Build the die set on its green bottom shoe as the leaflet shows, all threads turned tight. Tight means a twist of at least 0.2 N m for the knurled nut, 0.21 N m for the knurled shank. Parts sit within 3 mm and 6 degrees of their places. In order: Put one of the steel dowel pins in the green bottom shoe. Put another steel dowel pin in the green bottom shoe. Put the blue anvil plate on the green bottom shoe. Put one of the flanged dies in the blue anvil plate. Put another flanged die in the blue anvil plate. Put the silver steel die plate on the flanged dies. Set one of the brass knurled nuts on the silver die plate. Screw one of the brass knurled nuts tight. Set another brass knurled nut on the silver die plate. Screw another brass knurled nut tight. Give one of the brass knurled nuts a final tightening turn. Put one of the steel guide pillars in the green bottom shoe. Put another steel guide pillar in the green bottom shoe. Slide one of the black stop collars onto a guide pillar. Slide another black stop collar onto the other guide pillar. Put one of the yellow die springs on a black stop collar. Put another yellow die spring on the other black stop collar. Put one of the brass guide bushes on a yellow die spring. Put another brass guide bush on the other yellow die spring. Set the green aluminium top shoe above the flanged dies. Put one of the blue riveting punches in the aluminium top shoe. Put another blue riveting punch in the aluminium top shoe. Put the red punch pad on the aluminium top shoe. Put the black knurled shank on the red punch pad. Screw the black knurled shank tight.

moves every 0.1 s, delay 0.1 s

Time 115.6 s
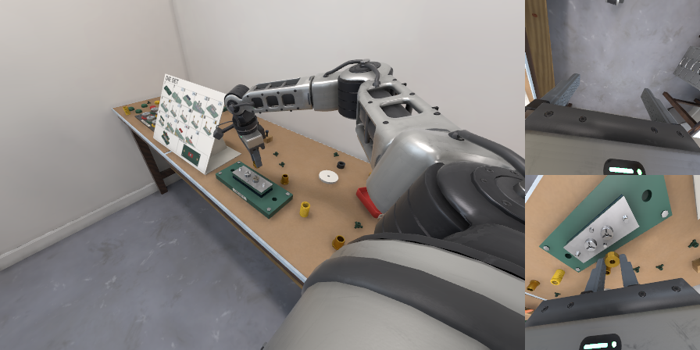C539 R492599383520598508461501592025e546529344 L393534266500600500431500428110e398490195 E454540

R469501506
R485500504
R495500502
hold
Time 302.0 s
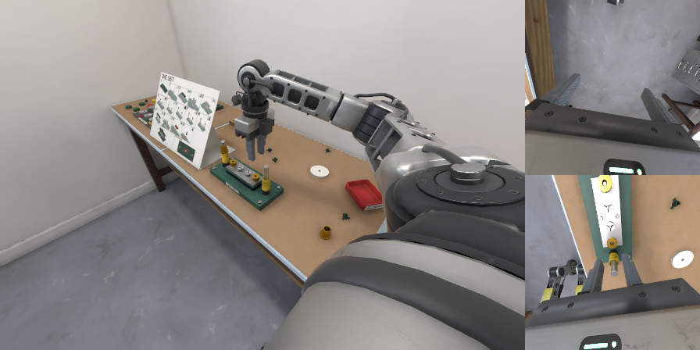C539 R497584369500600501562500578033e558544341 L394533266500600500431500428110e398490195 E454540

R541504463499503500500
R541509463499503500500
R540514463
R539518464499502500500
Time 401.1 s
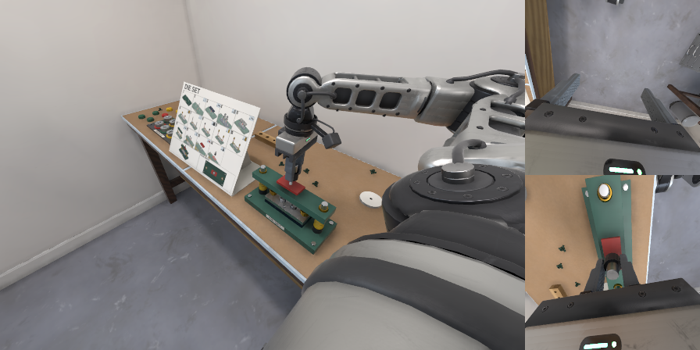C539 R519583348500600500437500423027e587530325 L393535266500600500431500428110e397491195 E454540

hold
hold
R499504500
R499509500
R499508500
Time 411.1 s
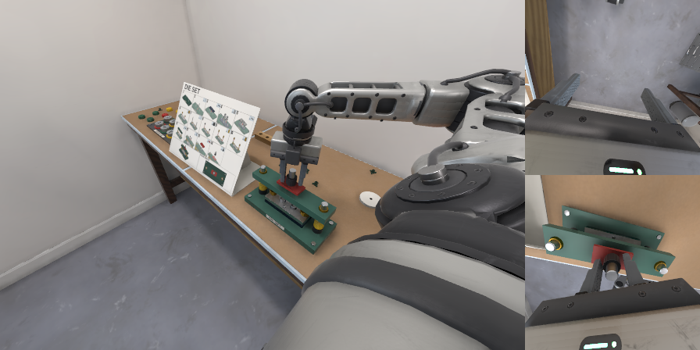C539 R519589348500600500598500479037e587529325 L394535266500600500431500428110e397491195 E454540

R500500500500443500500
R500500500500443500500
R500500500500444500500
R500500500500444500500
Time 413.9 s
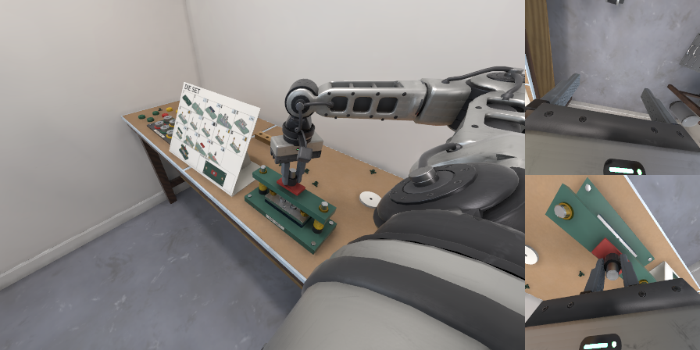C539 R519588348500600500401500486027e587529325 L394535266500600500431500428110e397491195 E454540

R500500501500556500500
R501500500500556500500e500503501
R501500500500557500500
R500500500500557500500
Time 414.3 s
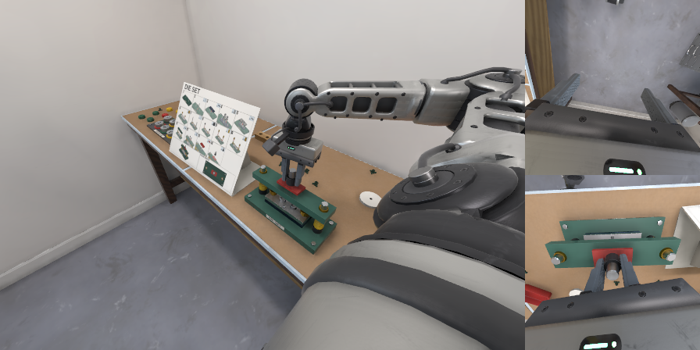C539 R519588348500600500430500572027e587529325 L393535266500600500431500428110e398491195 E454540

R500500500501556500500
R501500500501556500500
R501500500500556500500
R501500500500557500500
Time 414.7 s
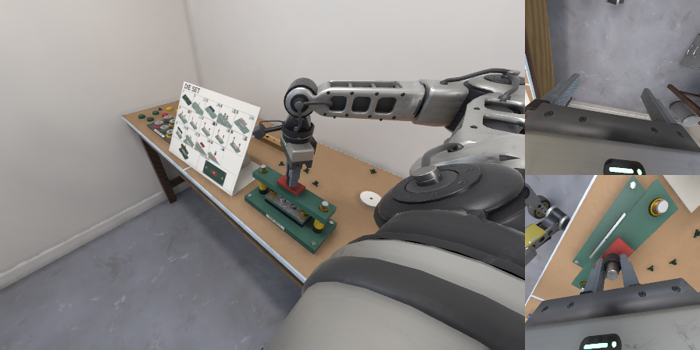C539 R519588348500600500507500600027e587529325 L394535266500600500431500428110e398490195 E454540

R501500500500557500500
R501500500500556499500
R501500500500556499500
R501500499501557500500
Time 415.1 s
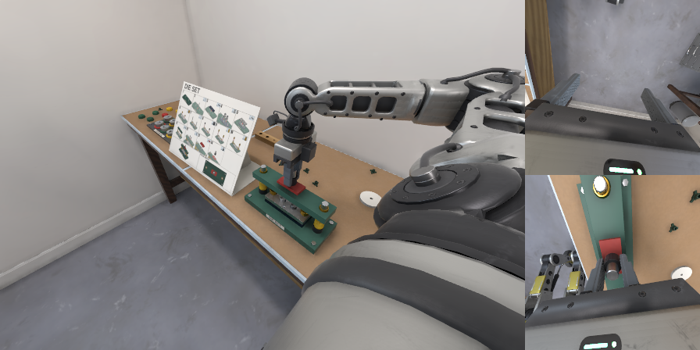C539 R518588348500600499578500562027e587529325 L394535266500600500431500428110e398490195 E454540

R501500499500557500500
R501500499500556500500
R500500499500556500500
R500500499500556500500
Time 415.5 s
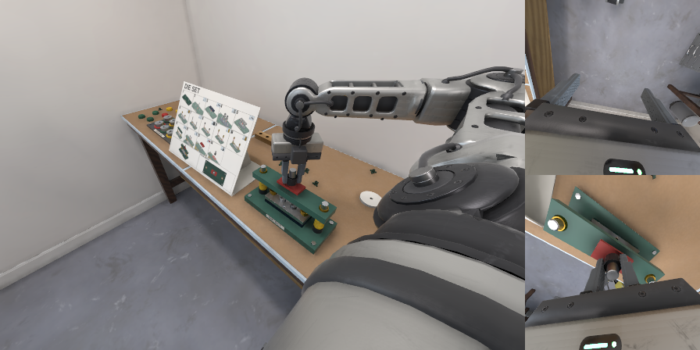C539 R519588348500600500600500493027e587529325 L394535266500600500431500428110e398490195 E454540

R500500500500557500500
R500500500500557500500
R500500500500556500500
R500500500500552500500
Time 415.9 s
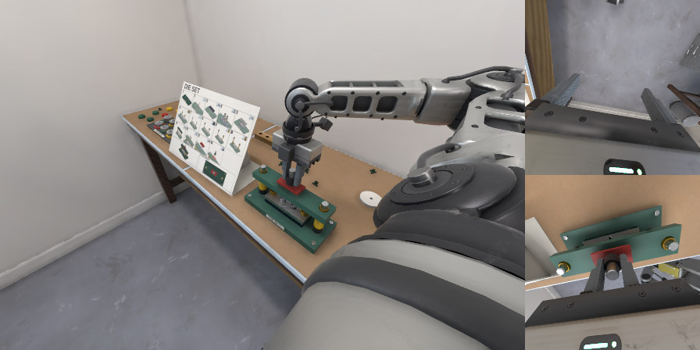C539 R519588348500600500562500421027e587528325 L394535266500600500431500428110e397490195 E454540

R500500500500533500500
R500500500500513500500
hold
hold
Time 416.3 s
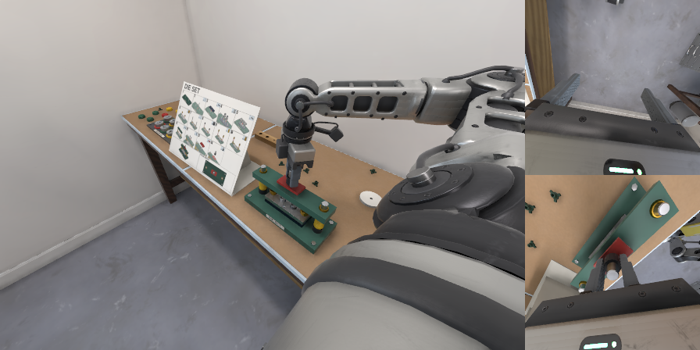C539 R519588348500600500516500401027e587528325 L393535266500600500431500428110e397490195 E454540

R500500500500498500510
R500500500500493500500
R500500500500474500500
R500500500500455500500
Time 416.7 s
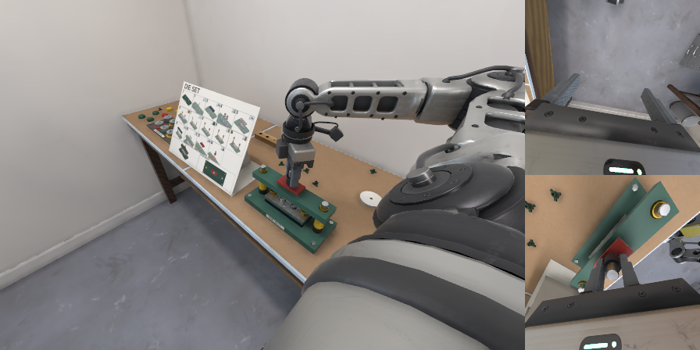C539 R519588348500600500520500402027e587528325 L393535266500600500431500428110e397490195 E454540

R500500500500446500500
R500500500500444500500
R500500500500443500500
R500500500500443500500
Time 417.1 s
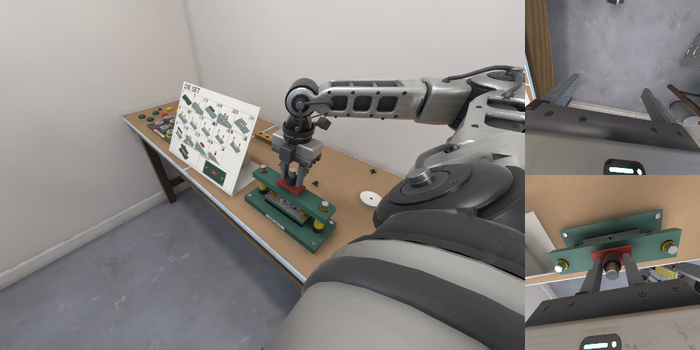C539 R519588348500600500581500441037e587528325 L394535266500600500431500428110e397490195 E454540

R500500500500444500500
R500500500500444500500
R500500500500443500500
R500500500500443500500
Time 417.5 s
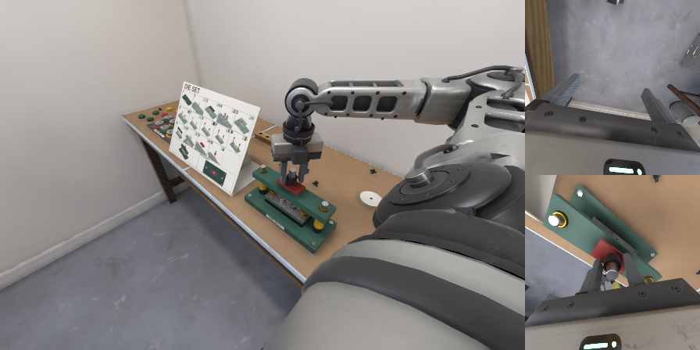C539 R519588348500600500598500520037e587528325 L394535266500600500431500428110e397490195 E454540

R500500500500444500500
R500500500500444500500
R500500500500444500500
R500500500500444500500
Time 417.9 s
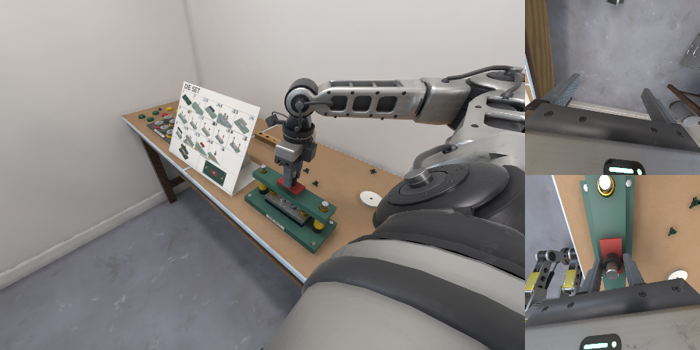C539 R519588348500600500550500586037e587528325 L394535266500600500431500428110e397490195 E454540

R500500500500444500500
R500500500500443500500
R500500500500443500500
R500500500500444500500
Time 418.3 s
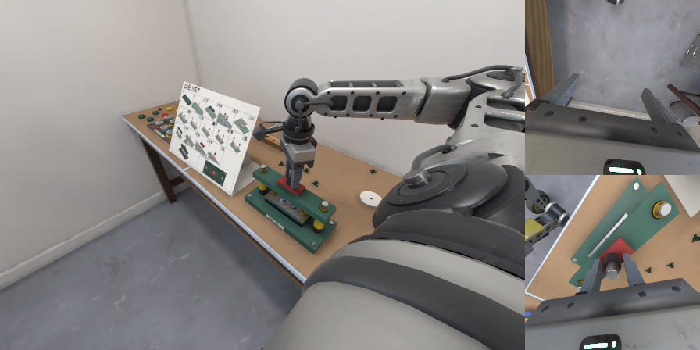C539 R519588348500600500459500591037e587528325 L394535266500600500431500428110e397490195 E454540

R500500500500444500500
R500500500500444500500
R500500500500444500500
R500500500500444500500
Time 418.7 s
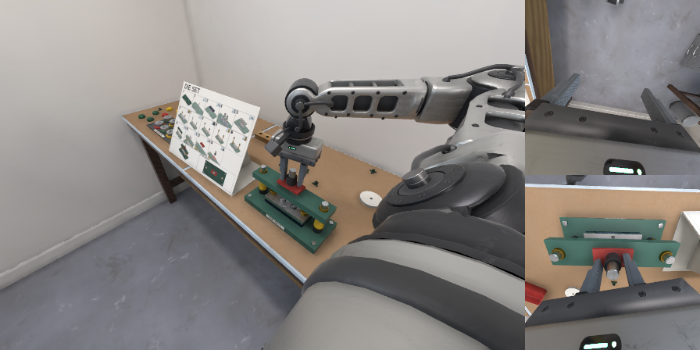C539 R519588348500600500409500541037e587528325 L394535266500600500431500428110e397490195 E454540

R499500500500443500500
R499500500500443500500
R500500500500444500500
R500500500500448500500
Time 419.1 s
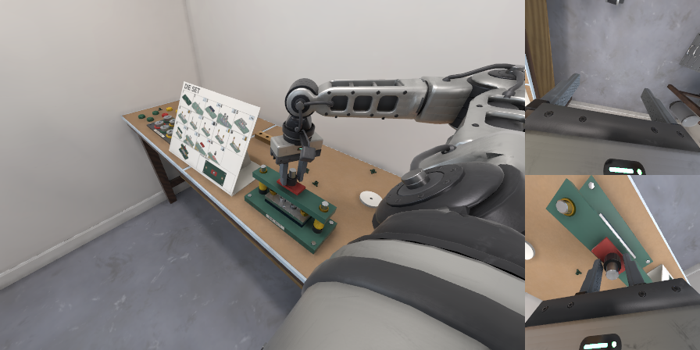C539 R518588348500600500409500460037e587528325 L394535266500600500431500428110e397490195 E454540

R500500500500465500500
R500500500500485500463
R500500500500499500500
R500500500500509500500
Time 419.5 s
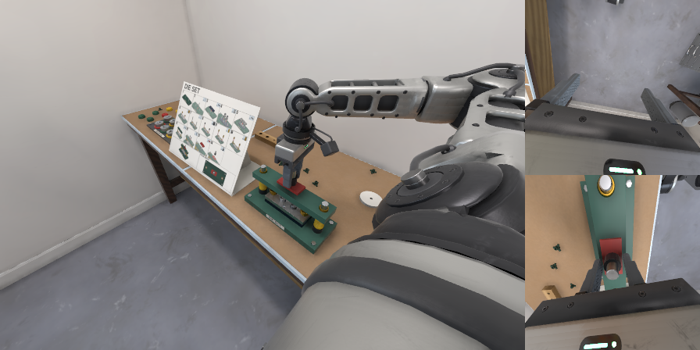C539 R519588348499600500441500419028e587527325 L394535266500600500431500428110e397490195 E454540

R500500500500528500500
R500500500500546500500
R500500500500555500500
R500500500500556500500
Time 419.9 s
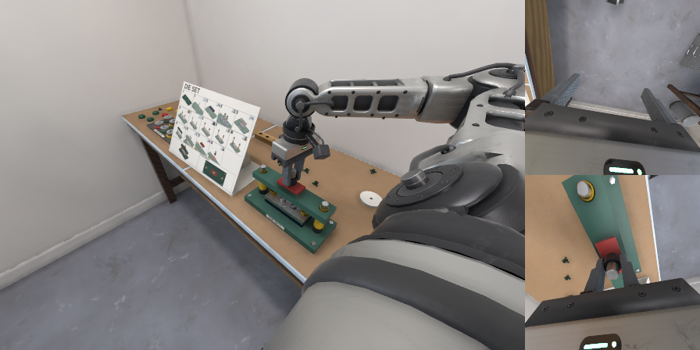C539 R518588348499600500415500447027e587527325 L394535266500600500431500428110e397490195 E454540

R500500500500556500500
R500500500500557500500
R500500500500557500500
R500500500500556500500
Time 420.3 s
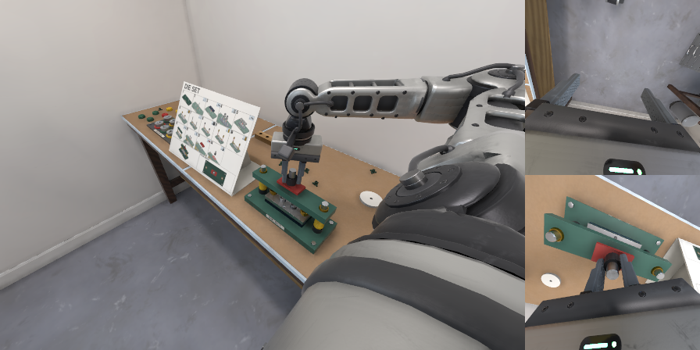C539 R519588348500600501404500528027e587527325 L394535266500600500431500428110e397490195 E454540

R500500500500556500500
R500500500500556500500
R500500500500557500500e500503501
R500500500500557500500
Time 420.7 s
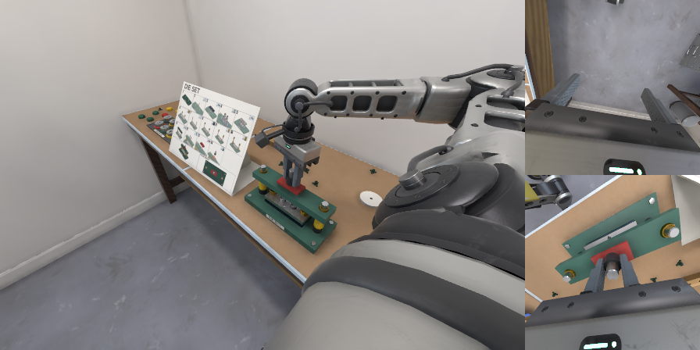C539 R519588348500600500465500594027e587528325 L393535266500600500431500428110e397491195 E454540

R500500500500556500500
R500500500500556500500
R500500500500557500500
R500500500500557500500
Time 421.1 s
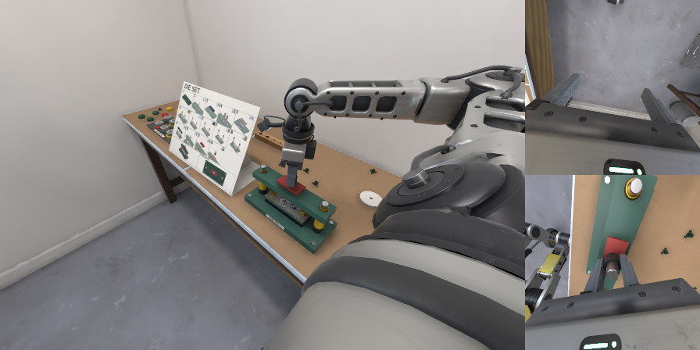C539 R519588348500600500537500593027e587528325 L393535266500600500431500428110e397490195 E454540

R500500500500556500500
R500500500500556500500
R500500500500557500500
R500500500500557500500
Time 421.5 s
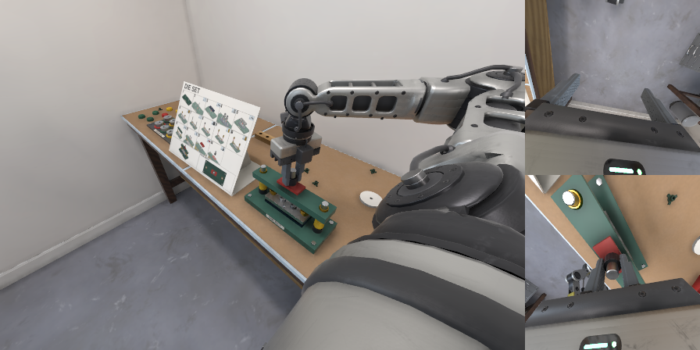C539 R519588348500600499594500535027e587528325 L394535266500600500431500428110e398490195 E454540

R500500500500556500500
R500500500500556500500
R500500500500556500500
R500500500500556500500
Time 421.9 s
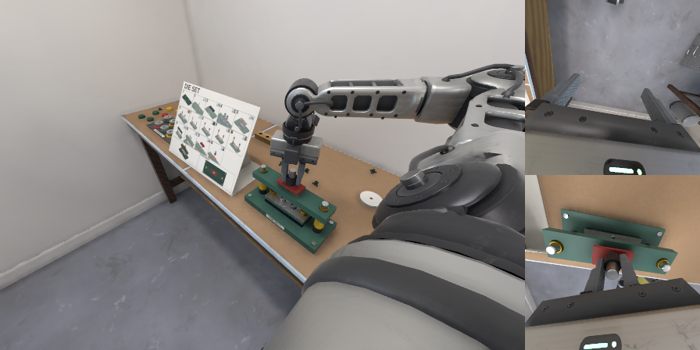C539 R519588348500600499589500453027e587528325 L394535266500600500431500428110e398490195 E454540

R500500500500557500500
R500500500500553500500
R500500500500533500500
R500500500500512500500
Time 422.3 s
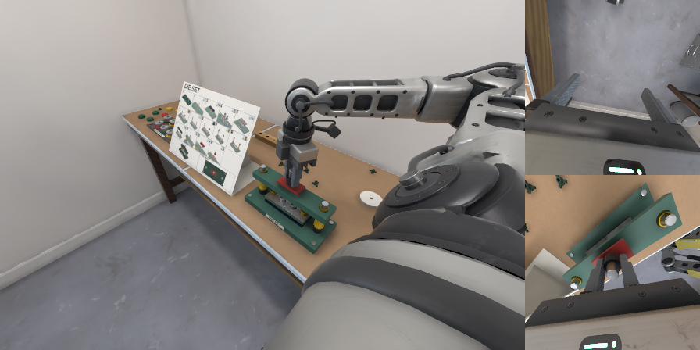C539 R518588348499600500521500402027e587527325 L394535266500600500431500428110e398490195 E454540

hold
hold
R500500500500498500510
R500500500500493500500
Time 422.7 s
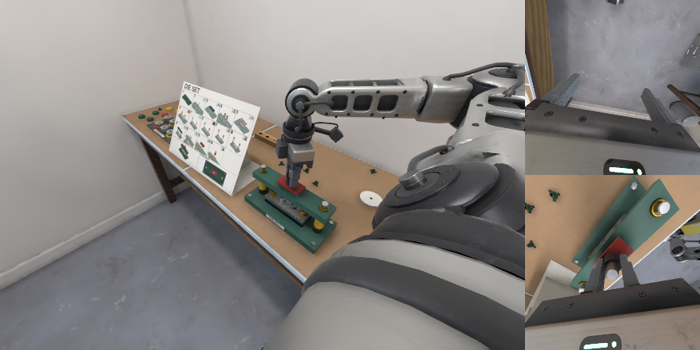C539 R518588348499600500516500401027e587527325 L394535266500600500431500428110e398490195 E454540

R500500500500475500500
R500500500500455500500
R500500500500445500500
R500500500500444500500
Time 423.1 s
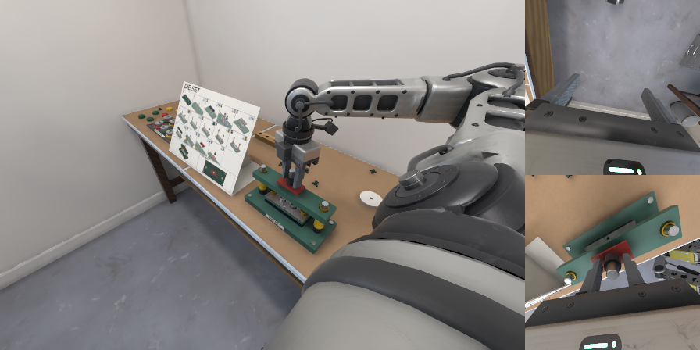C539 R518588348499600499567500426037e587527325 L394535266500600500431500428110e398490195 E454540

R500500500500444500500
R501500500500444500500
R501500500500444500500e500503501
R500500500500444500500
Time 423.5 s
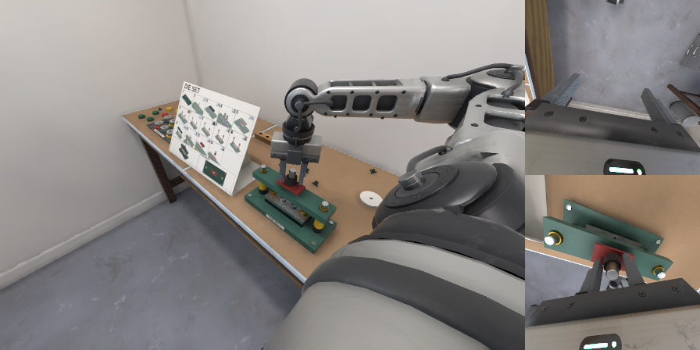C539 R519588348500600499599500489037e587528325 L394535266500600500431500428110e398490195 E454540

R499500500500443500500
R500500500500443500500
R500500500500444500500
R500500500500444500500
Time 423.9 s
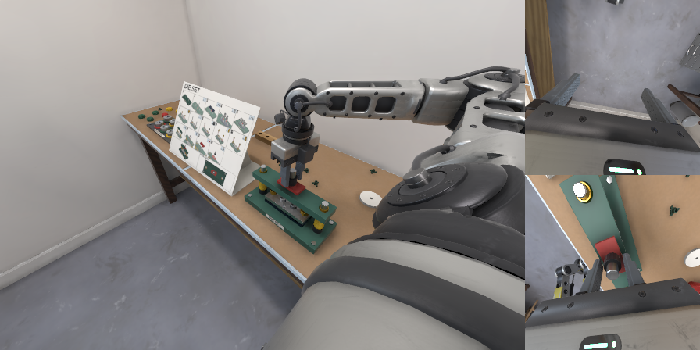C539 R519588348501600499574500567037e586529325 L394535266500600500431500428110e398490195 E454540

R500500500500444500500
R500500500500443501500
R500500501500443500500
R500500500500444500500
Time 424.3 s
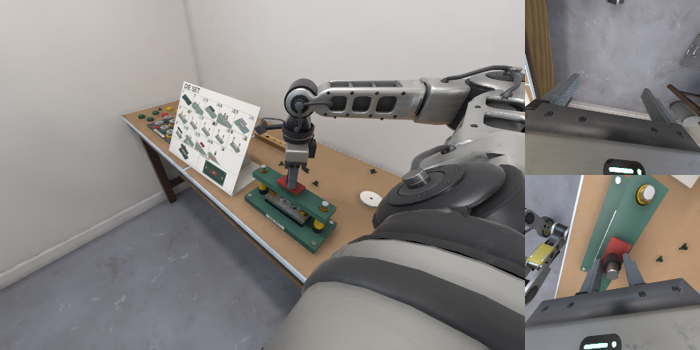C539 R519588348500600500500500600037e587528325 L394535266500600500431500428110e398490195 E454540

R500500500500444500500
R500500500500444500500
R500500500500444500500
R500500500500444500500
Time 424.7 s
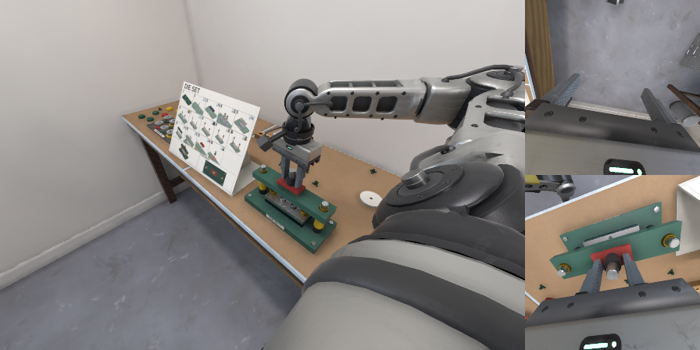C539 R518588348500600501426500567037e587528325 L394534266500600500431500428110e397490195 E454540

R500500500500443500500
R500500500500443500500
R500500500500444500500
R500500500500444500500
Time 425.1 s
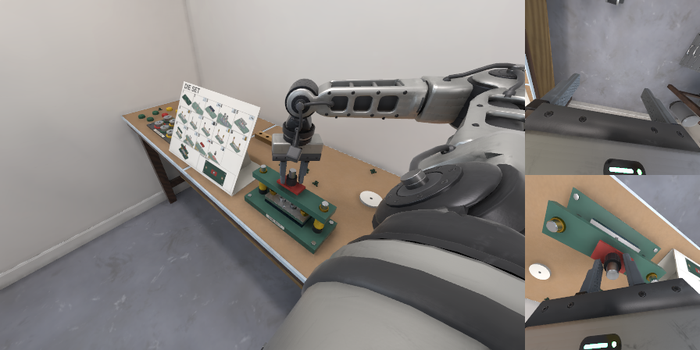C539 R519588348499600501401500490037e587527325 L394535266500600500431500428110e398490195 E454540

R500500500500444499500
R500500500500447499500
R500500500500465500500
R500500500500485500463
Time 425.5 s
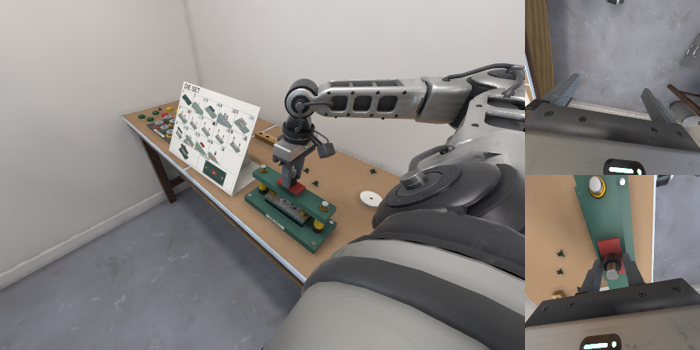C539 R519588348500600500436500423037e587527325 L394535266500600500431500428110e398490195 E454540

R500500500500499500500
R500500500500509500500
R500500500500528500500
R500500500500546500500
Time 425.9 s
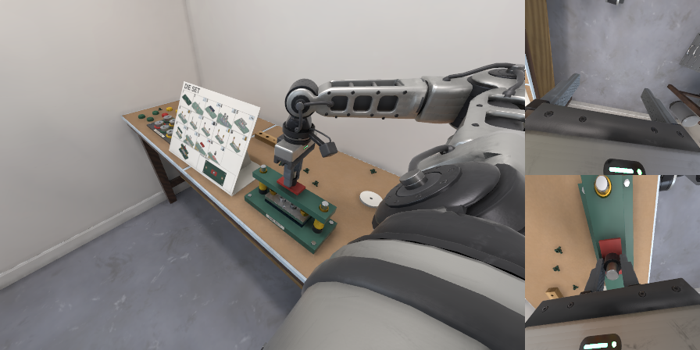C539 R519588348500600500433500426027e587527325 L394535266500600500431500428110e398490195 E454540

R500500500500555500500
R500500500500557500500
R500500500500557500500
R500500500500556500500
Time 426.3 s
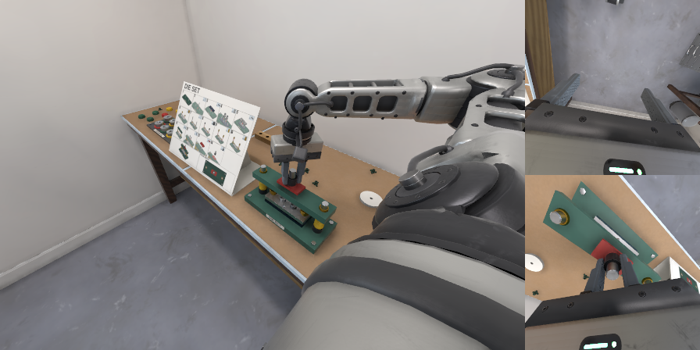C539 R519588348500600500400500497027e587528325 L394534266500600500431500428110e398490195 E454540

R500500500500556500500e501503501
R500500500500556500500
R500500500501556500500
R500500500501557500500
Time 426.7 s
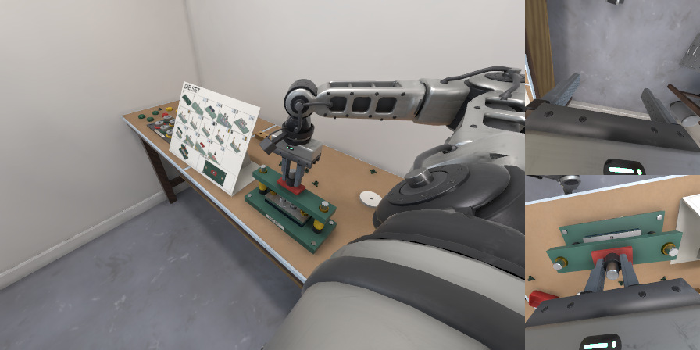C539 R519589348500600500438500579027e587529325 L394535266500600500431500428110e397490195 E454540

R500500500500557500500
R500500500500556500500
R500500500500556500500
R500500500500557500500
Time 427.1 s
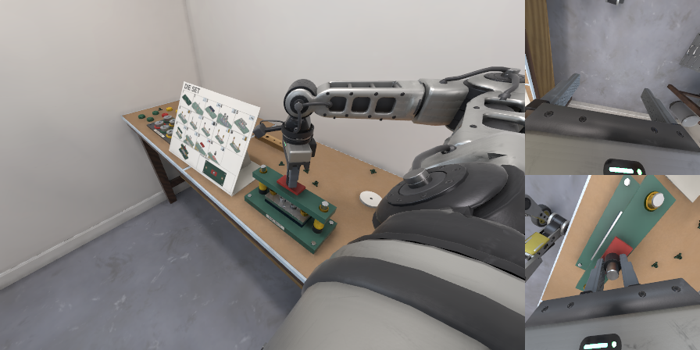C539 R519589348501600500506500600027e586529325 L394535266500600500431500428110e397490195 E454540

R500500500501557500500
R500500500501556500500
R500500500500556500500
R500500500500557500500
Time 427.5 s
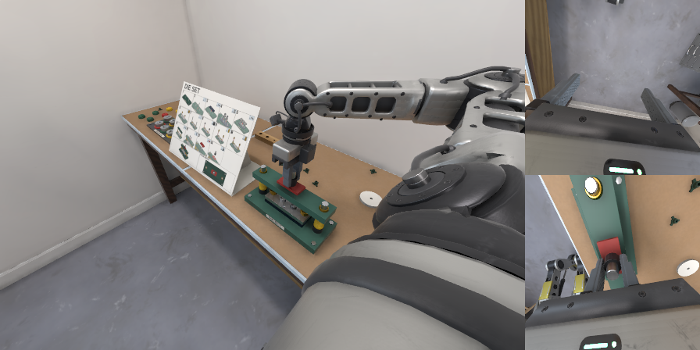C539 R519589348500600500578500562027e587528325 L393535266500600500431500428110e397490195 E454540

R500500500500557500500
R500500500500556500500
R500500500500556500500
R500500500500556499500
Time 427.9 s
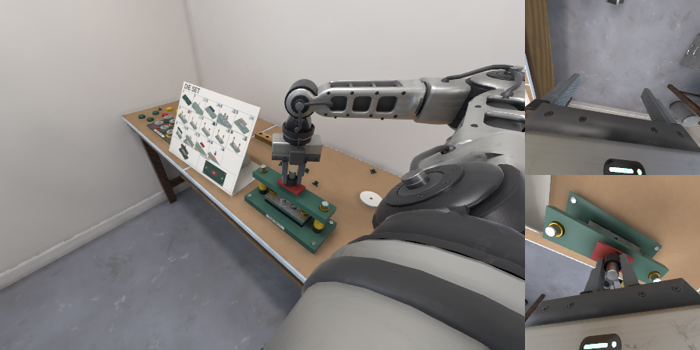C539 R519589348500600499596500473027e587528325 L393535266500600500431500428110e397490195 E454540

R500500500500556499500
R500501500500557500500
R500501500500557500500
R500501500500553500500
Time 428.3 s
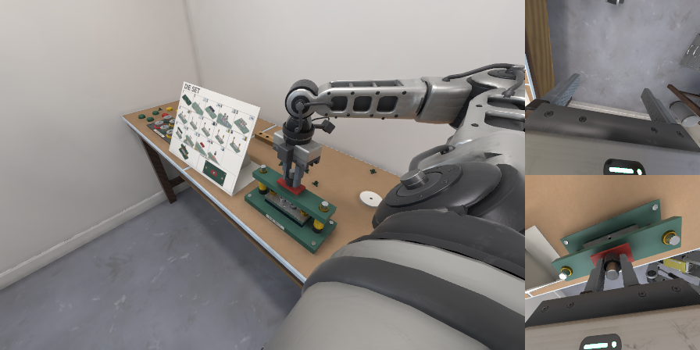C539 R519589348499600500553500415027e587527325 L393535266500600500431500428110e397490195 E454540

R500500500500533500500
R500500500500512500500
hold
hold
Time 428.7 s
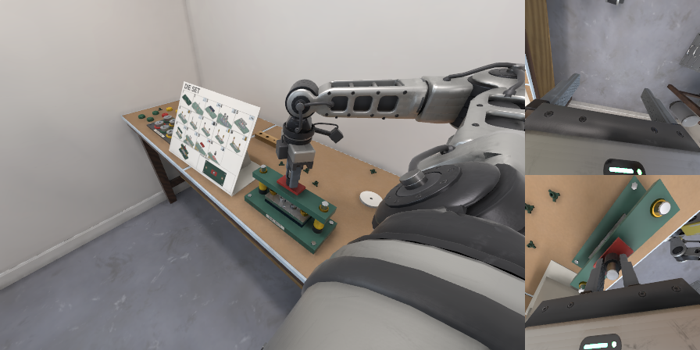C539 R519589348499600500516500401027e587527325 L394535266500600500431500428110e397490195 E454540

R500500500500498500510
R500500500500493500500
R500500500500476500500
R500500500500458500500
R500500500500450500500
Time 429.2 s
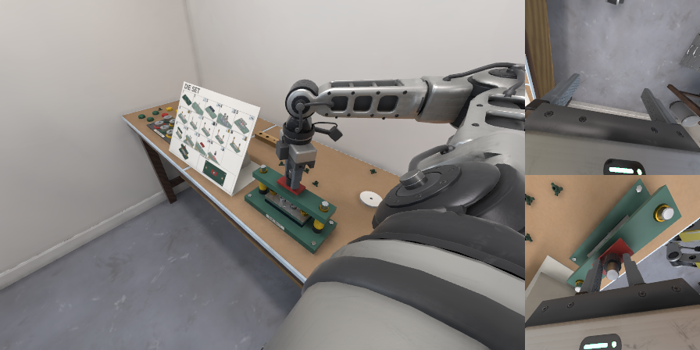C539 R519589348499600500532500405037e587527325 L394535266500600500431500428110e397490195 E454540

R500500500500448500500
R500500500500448500500
R500500500500448500500
R500500500500448500500
